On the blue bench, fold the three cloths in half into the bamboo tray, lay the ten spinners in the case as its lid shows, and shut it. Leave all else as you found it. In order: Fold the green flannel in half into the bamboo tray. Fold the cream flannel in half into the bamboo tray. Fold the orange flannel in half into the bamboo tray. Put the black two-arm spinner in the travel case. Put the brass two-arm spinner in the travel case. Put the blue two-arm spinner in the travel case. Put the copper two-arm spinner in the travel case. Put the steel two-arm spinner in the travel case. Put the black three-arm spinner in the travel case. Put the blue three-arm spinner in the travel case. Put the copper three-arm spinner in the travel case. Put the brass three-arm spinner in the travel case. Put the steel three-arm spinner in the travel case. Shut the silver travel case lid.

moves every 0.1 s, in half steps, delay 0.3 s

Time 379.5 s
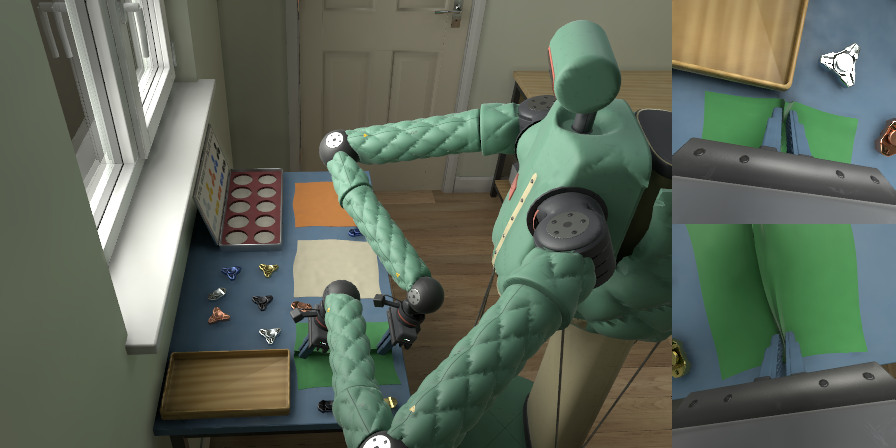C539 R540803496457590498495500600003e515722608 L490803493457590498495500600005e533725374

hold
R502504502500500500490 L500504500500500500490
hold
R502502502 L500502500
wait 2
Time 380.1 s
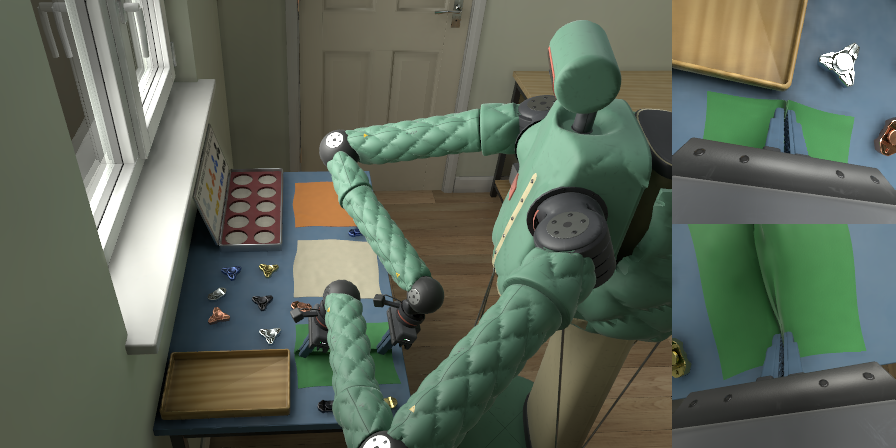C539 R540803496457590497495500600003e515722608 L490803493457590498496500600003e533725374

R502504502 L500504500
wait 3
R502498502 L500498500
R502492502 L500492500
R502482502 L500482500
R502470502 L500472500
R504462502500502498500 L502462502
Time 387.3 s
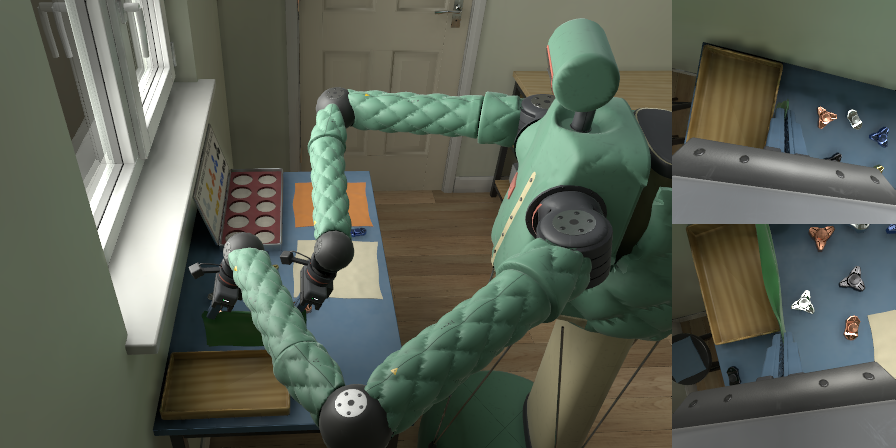C539 R482769495458591498496500600003e513695619 L433769492458591498495500600002e519709385

R470518493502500500500 L470520493
R478528489 L478526489502500502500
R489534480506500502500 L487532480508500502500
R497536474510500502500 L495534472510500502500
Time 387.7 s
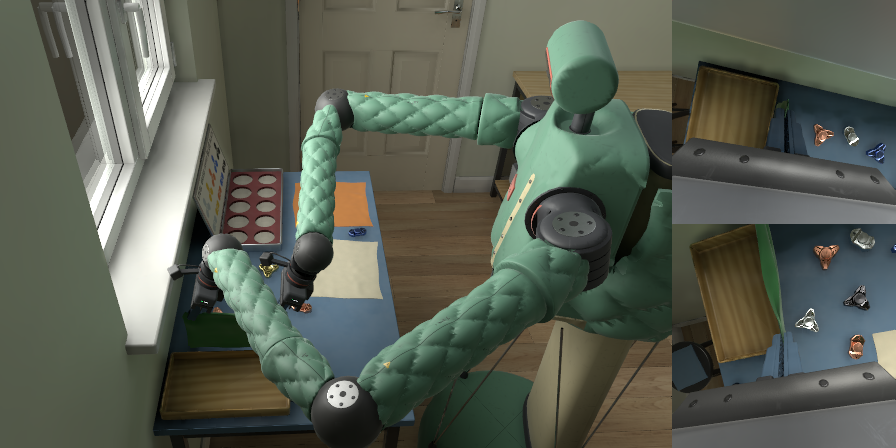C539 R472770494458591499496500600003e512696617 L422770492458591498495500600002e516709388

R503532466514500501500e490512434 L503534466512500502500
R505530462514500501500e489508422 L505530462516500501500
R505528460516500501500 L505528460518502501500
R505528462516500501500 L505528462516500501500
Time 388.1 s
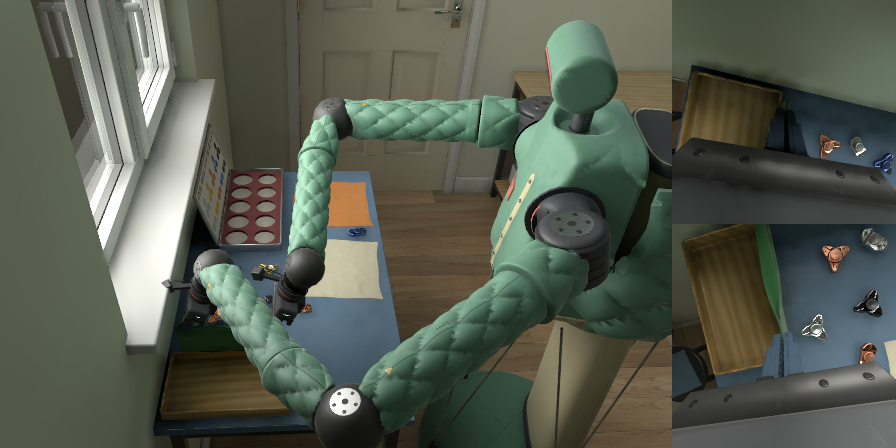C539 R469777490458591503496495600003e511699611 L420777488457590502494495600002e519712386

R505526464518500501500 L505526464518500501500e527518475
R505526464518500501500 L503526464518500501500e529514473
R507524462518500501500 L505524462518500501500e529516475
R507524464518500501500 L505522464518500503500e529520477
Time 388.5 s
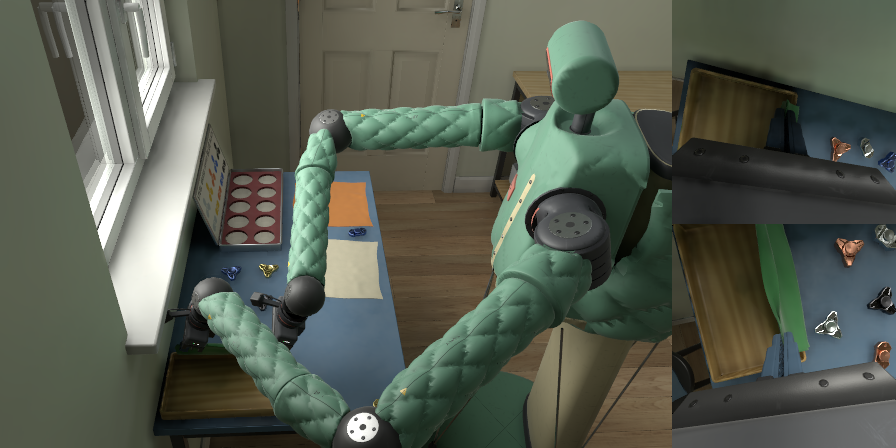C539 R470785481458589515496482598003e509701591 L420785478457589514495482598002e528716376

R505522462518498501500 L505522462520500503500e527518479
R505524464518498501500 L505526464520500501500
R505524464518500501500 L503524462518500501500
R505524466518500501500 L503524466518500501500
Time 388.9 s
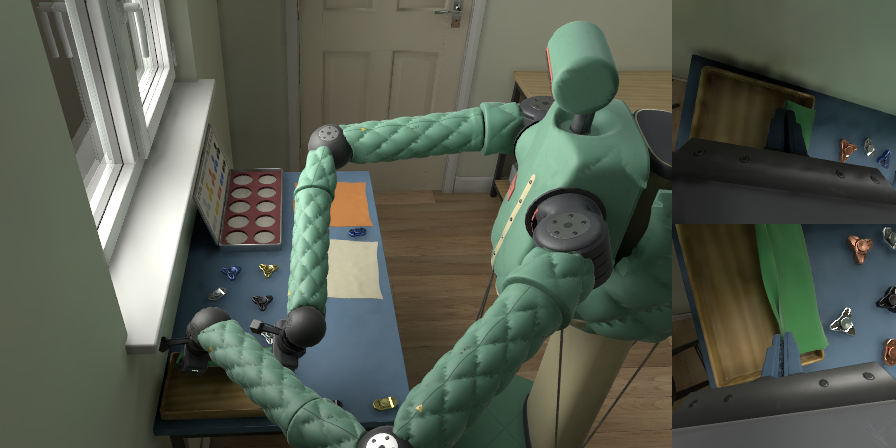C539 R470791473457587525496470595003e509702579 L420790471456586524495470595002e534717370

R505522468518500501500 L505522468516500501500
R505520472514500501500 L503520474514500501500
R505512482510500502500 L503512482510500502500
R504506490 L504504490506500502500
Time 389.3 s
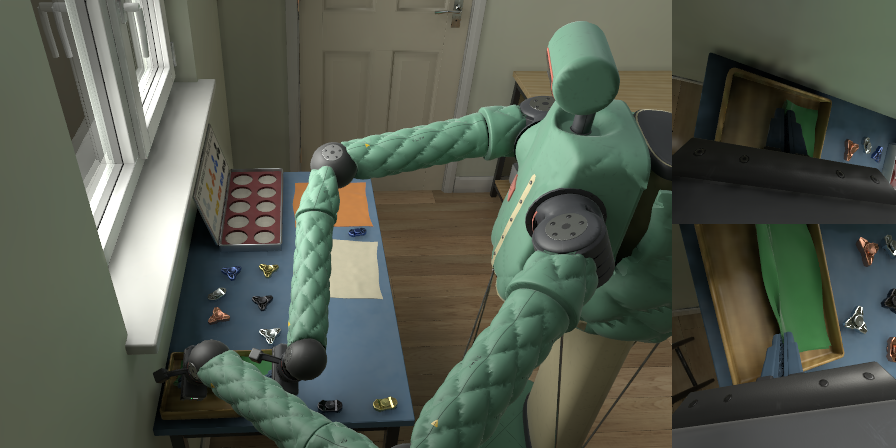C539 R470797464456582538496456590003e512707559 L421797461455581538495456590002e542720364

R502500496502500500500 L502500496
hold
hold
hold
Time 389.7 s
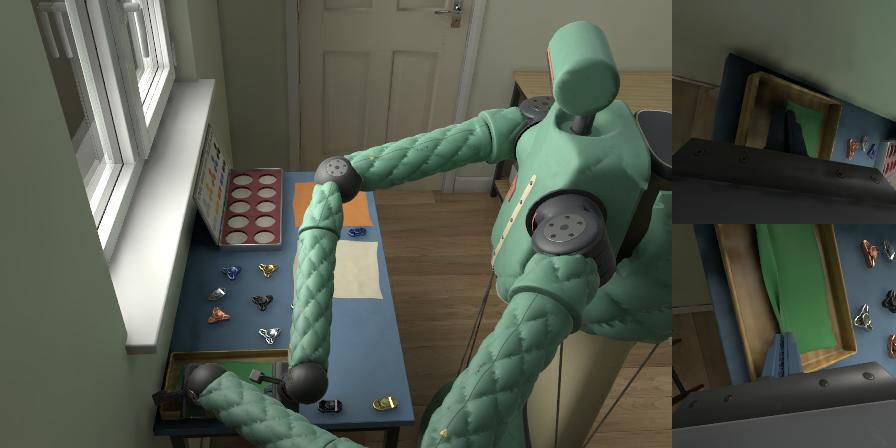C539 R471800460456579543496450587003e514708553 L421800458455578543496450586002e544721362

R502496502500500500513 L502496502500500500513
hold
hold
hold
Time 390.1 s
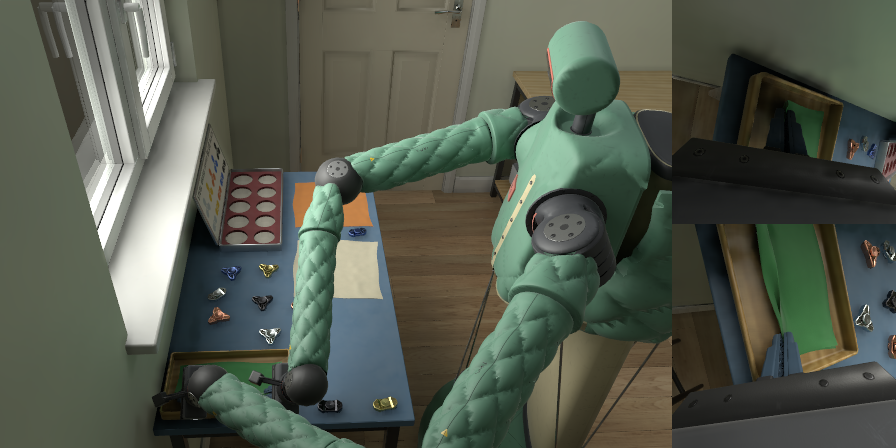C539 R471801460456579543496450586005e514709552 L421800457455578543496450586002e545721362

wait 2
R504494498 L504494500
R504490494e505500480 L504490496500500498500
R502482490 L504482492
R501476486498500502500 L504476488498502498500
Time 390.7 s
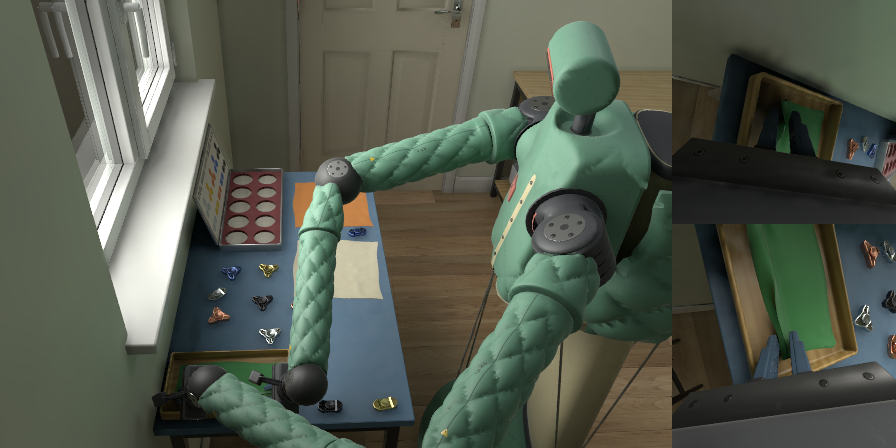C539 R471800460456579544496450586016e514708552 L421800457455578543496450586015e545721362

R505474484496500502500 L505474486496502500500
R505472484494500500500 L505472486494500500500
R505470486494500500500 L505470486494500500500
R508472488494500500503 L506470488494500500503e494484500
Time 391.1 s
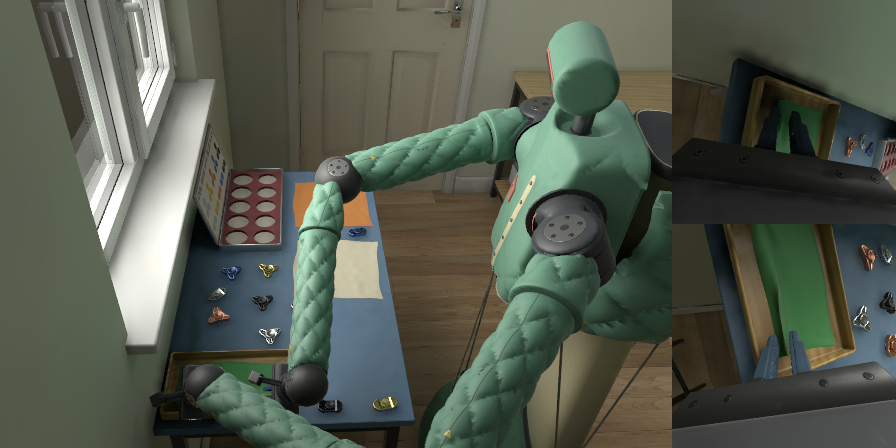C539 R471796457455579543496451587016e514706550 L421796454456579543496451587015e546719360

R508472494492500500500 L508472496492500498500e492486502
R508470502490500498500 L510470502488500498505
R510472510488500498500 L512472510488500498500
R513472514486500501504 L513472514488500500500
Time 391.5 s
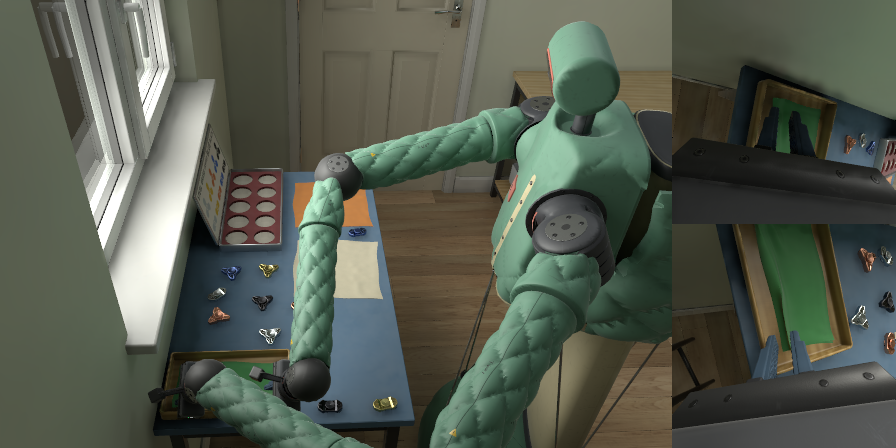C539 R472791454456581539496455589019e513704551 L422791452456581539496455589018e546715359

R513474514486500501500 L511472514486500501500
R511472514488500498500e495498528 L513472514486500499504
R511472514488500498500e495496526 L513472514486500499500
R513472514486500501504e495498530 L511470514486500499500
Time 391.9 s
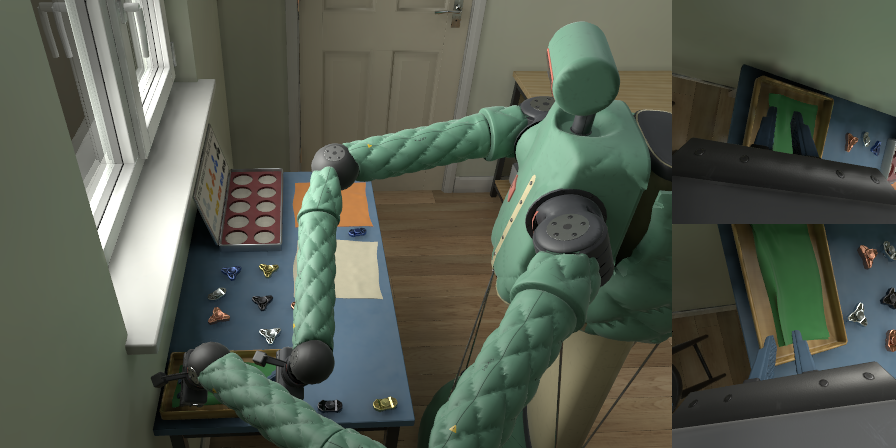C539 R474785456456584530496464593023e511702560 L424785454456585531496464593020e545713359

R513474514486500499500e495504532 L513472516486500499500
R511470514486500499500e495500530 L511470514488500500505
R511474514488500498500 L512472512488500500500
R510472512488500500503 L510472510488500500500
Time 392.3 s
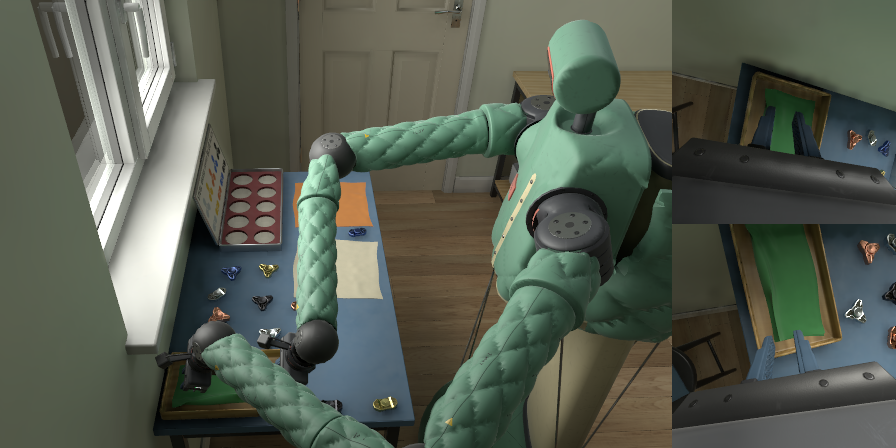C539 R476780458456587522495474596027e510699569 L426780456457588522495474596024e543710361

R508480510492500500500 L508480510490500498500
R508488506494500500500 L506486508
R504494502 L504492504498500500500
R502496502
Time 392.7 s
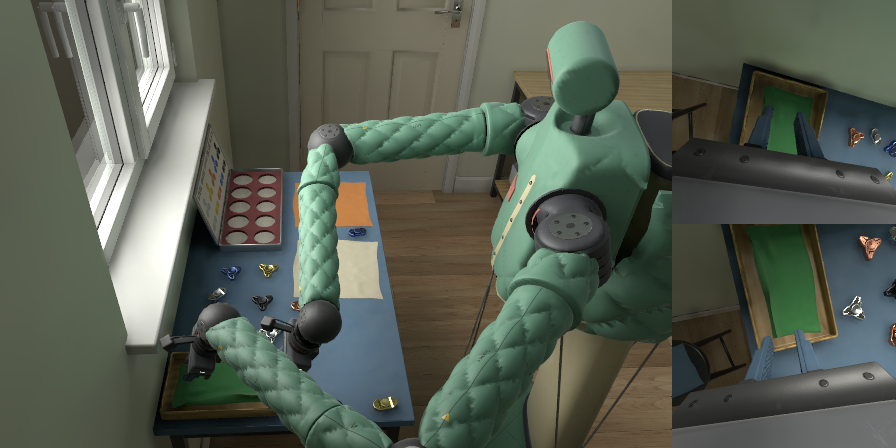C539 R478776461457589515495481598030e509698575 L428776458457589515495481598029e541709361

hold
hold
R508496510 L508496512
R515496521 L513496524498500500500
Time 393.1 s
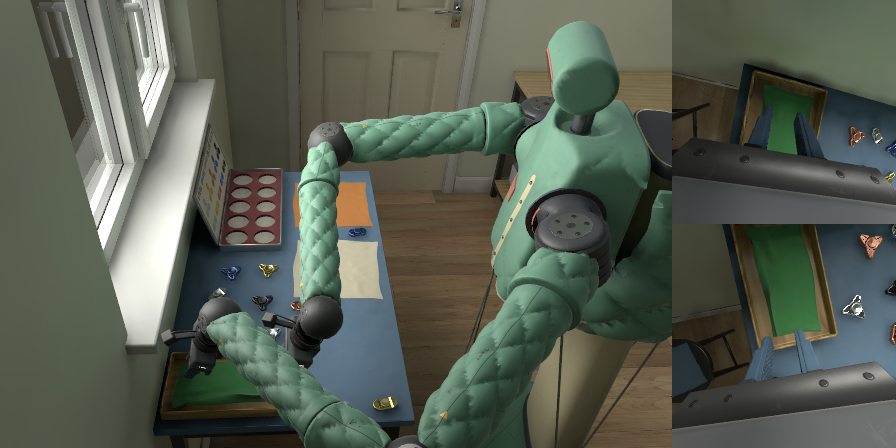C539 R478775461457589514495483598030e509698577 L428775459457589514495482598029e540708362

R524498541498500500500 L524498541496500500500
R532500557496500498503e500508552 L532498557496500500503
R539500573494500498500e501504568 L541500573496500500500
R543498576494500500500 L545498578494500500503e465510533
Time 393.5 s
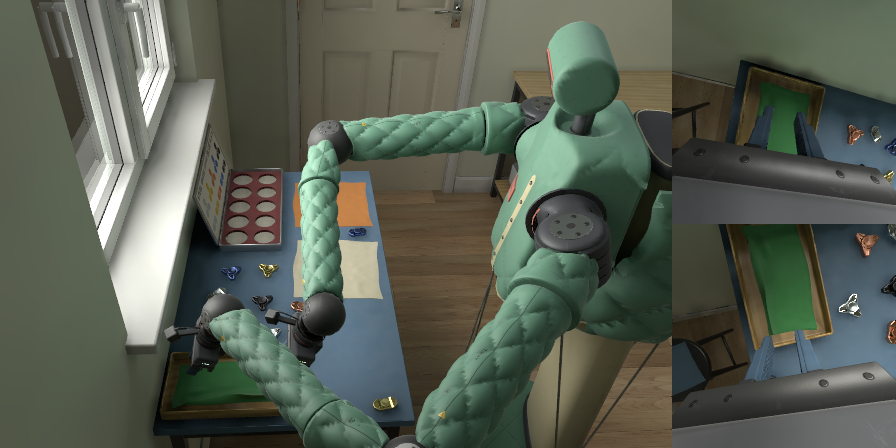C539 R480775464457589514495483598030e509698579 L430775462457590513495483598029e540709363

R547500582496500500500 L549502584494500498500
R547498580496500500500 L545496580494500500500
R549502582496502498500e511508582 L547502582
R547500582496502498503 L547500582496500500500e458516550
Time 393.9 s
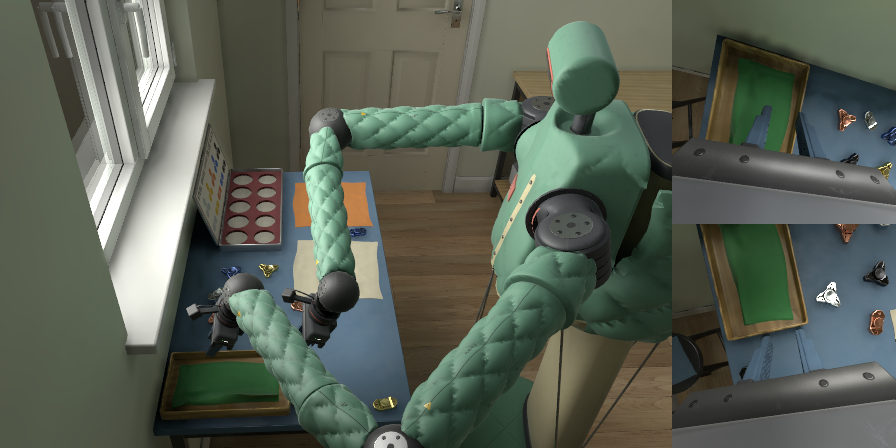C539 R490775481457590509495487599033e509698599 L440775479458590509495487599033e533711370

R545498582496500498500 L547500582494500498500
R547498582496500500500 L547498582494500498503
R549502584496500500500 L549500584494500500500
R545500582494500498500e529506585 L545498580494500500504e456516566
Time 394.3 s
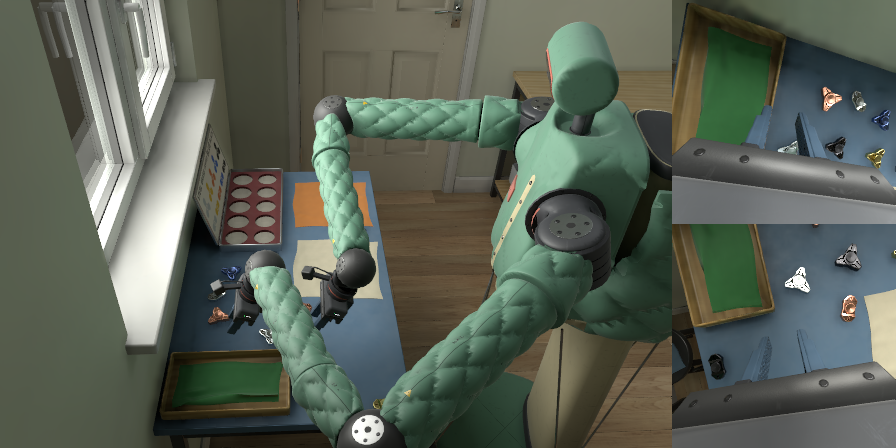C539 R499775499457590506495491599036e513698618 L450776496457590506495491599033e524714379

R547500584494500498500e533502589 L547500584e457516570
R545500580496500500503e535504587 L547500582496500500500e459516570
R547502582496500500500e541506589 L549502584494500500500e457518578
R547500582496500498504e547504590 L547500584494500500500e459518582
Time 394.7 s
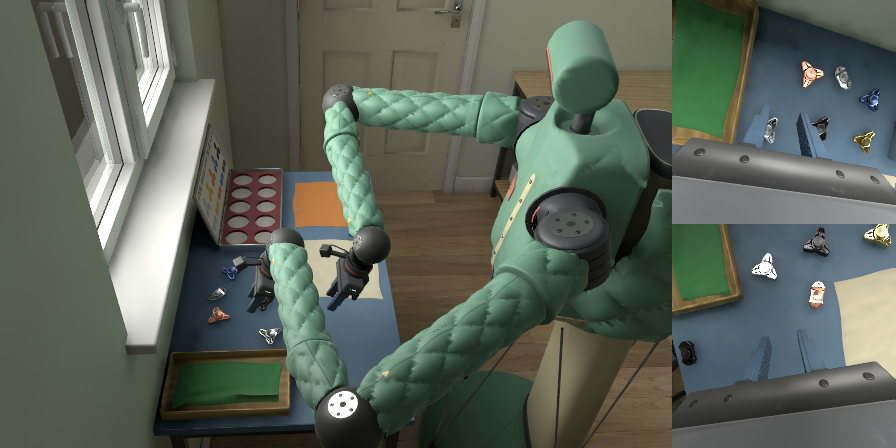C539 R509776516457590502495495600036e519699637 L459776514458591503495495600037e516717392

R545502582496500498500e549504588 L543502582494500498503e465522579
R543506582e555504590 L543506584e465522583
R539510581498502500500e557504586 L539510585498500500500e469522585
R537512581e561504584 L537512585e473524587
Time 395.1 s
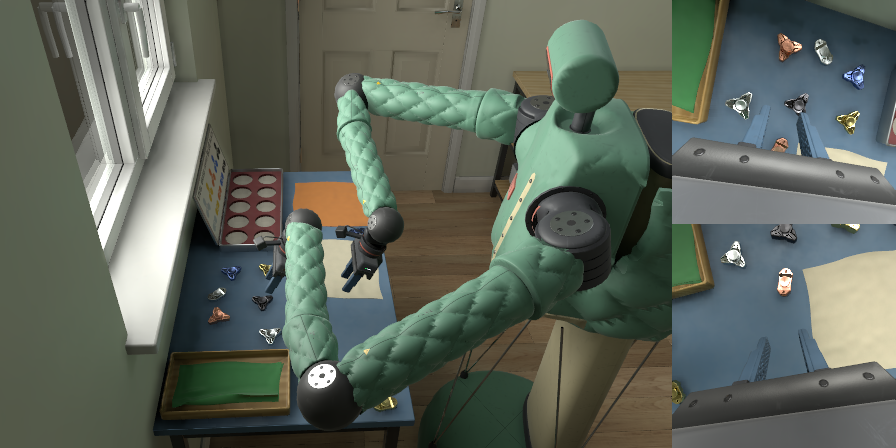C539 R519777534458591499495499600040e529699656 L469777532458591499495499600040e507720408

R535514579e565502582 L535514585e477526587
R535518579e571502581 L535516587e479526589
R535516579e575504577 L533516587
R535518579e579500577 L533516585
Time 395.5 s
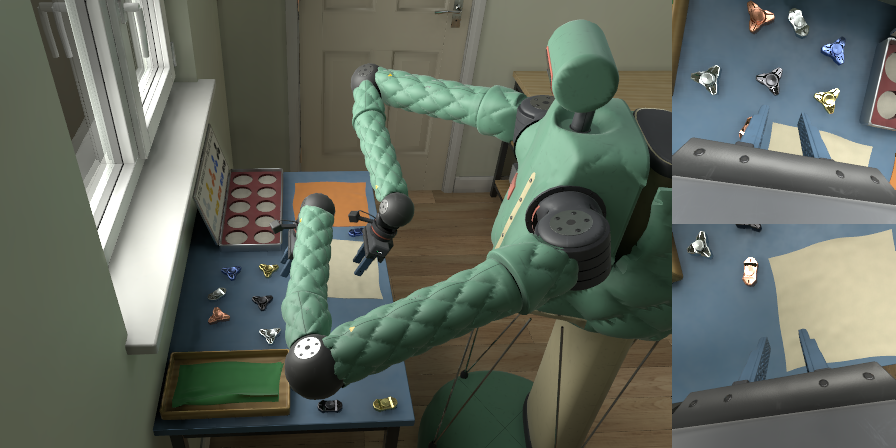C539 R527780552458591498496500600040e542700673 L477781550458591498495500600040e501725426

R529514567 L531514573
R518510545 L526512563
L513504534
L506500510
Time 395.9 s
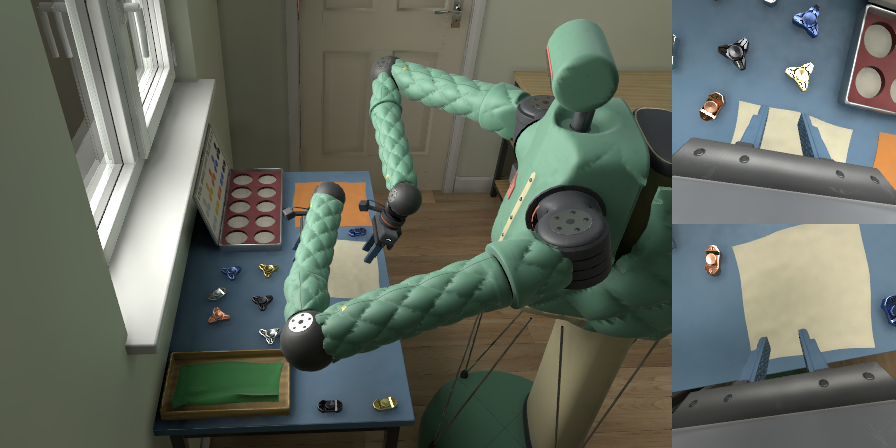C539 R534784568458591498496500600040e558700689 L484785569458591498495500600040e499729444

hold
hold
hold
hold
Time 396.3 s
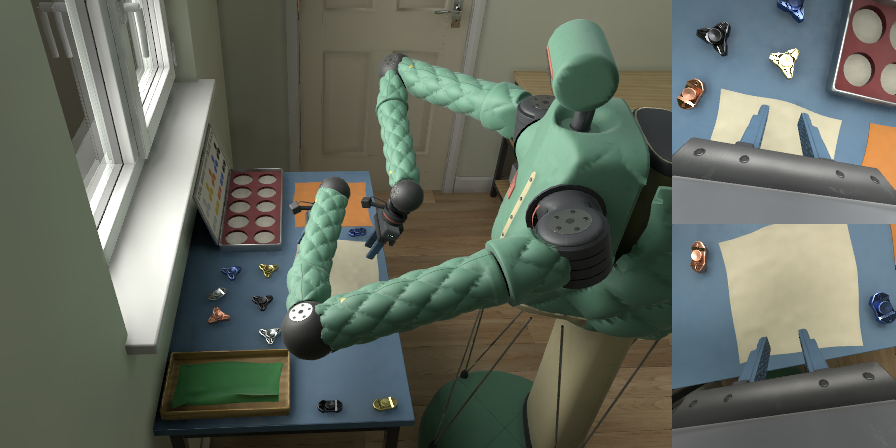C539 R534785570458591499496500600040e560700691 L486786573458591498495500600040e499731449

hold
hold
hold
R502502498 L502502498500502500500
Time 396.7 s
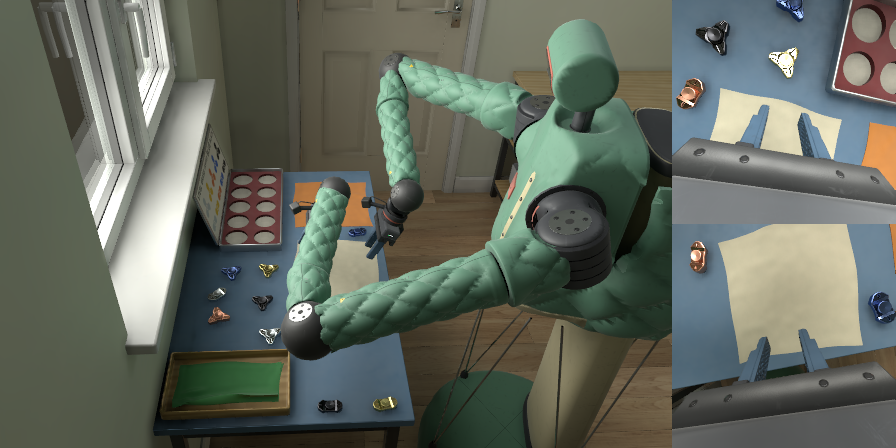C539 R535785571458591499496500600040e560700691 L486786573458591498495500600040e499731449

R504510500 L502508500
R506520504500502500500 L502516500500502500500
R506528506 L504524502500504500500
R506534508500504500500e508518506 L504532502500504500500
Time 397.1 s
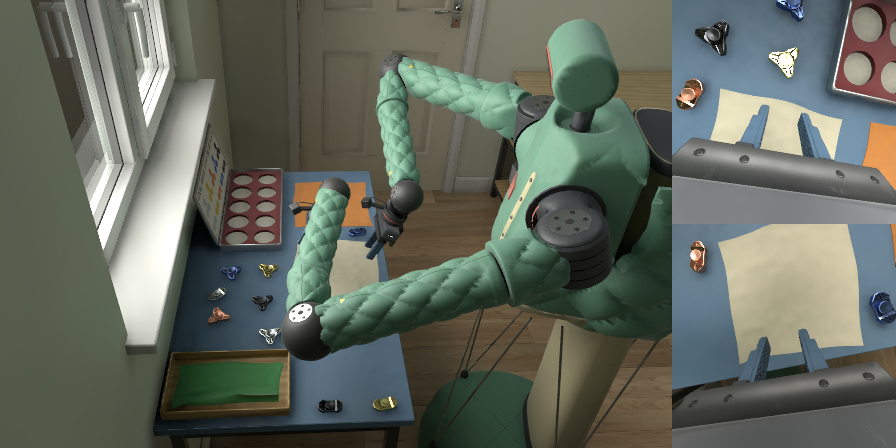C539 R534785570458591499496500600040e560700691 L486786573458591498496500600040e499731449

R508540510500504500500e508520504 L504536504500504500500e504514506
R508538508500504500500 L504534502500504502500
R506532506500504500500 L506528502500504502500
R506522504 L504520502502504500500
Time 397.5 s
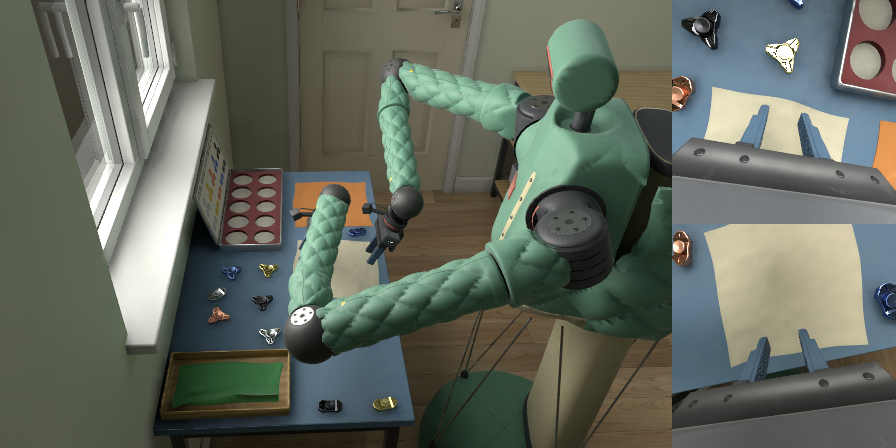C539 R536794573458591500498500600040e562706692 L486794574458591499499500600040e500734450

R504512504 L502512500
hold
hold
hold
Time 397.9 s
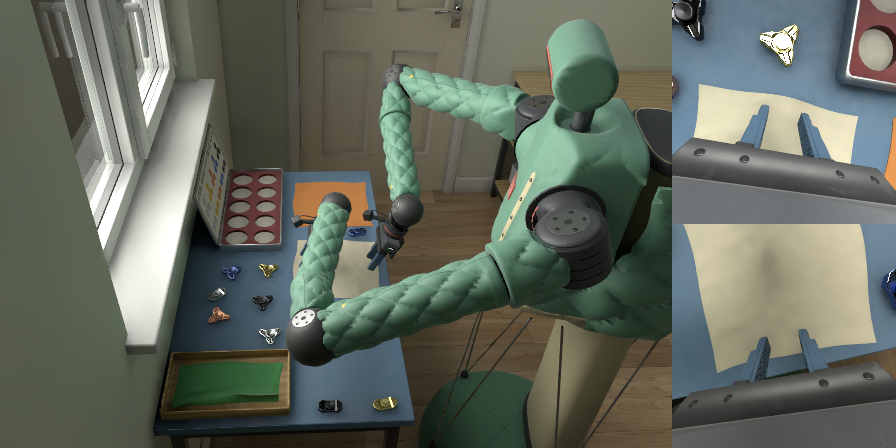C539 R537799574458591500500500600040e564709692 L487799575458591501501500600040e501737449

hold
hold
L502498496
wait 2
L500496498
hold
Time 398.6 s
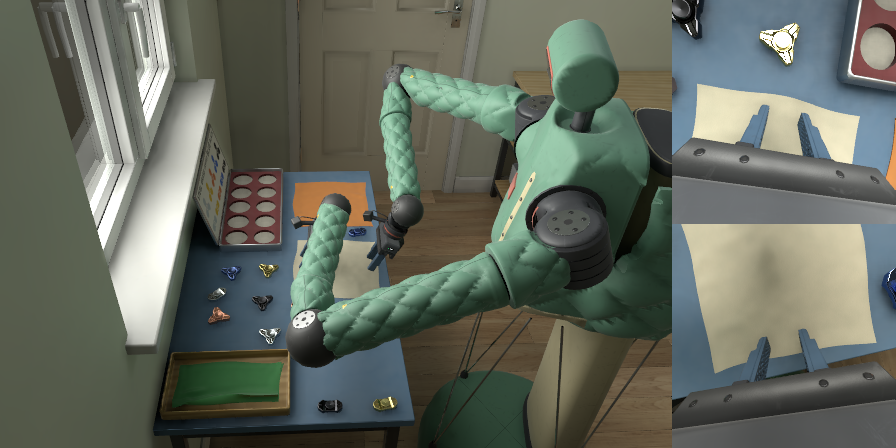C539 R537799574458591500500500600040e564709692 L487799574458591501501500600040e501737449

R502498498 L502498498
R502504498500502502500 L502502500
R502510498 L502508500
R502512500 L504510500
R502510500 L504510502
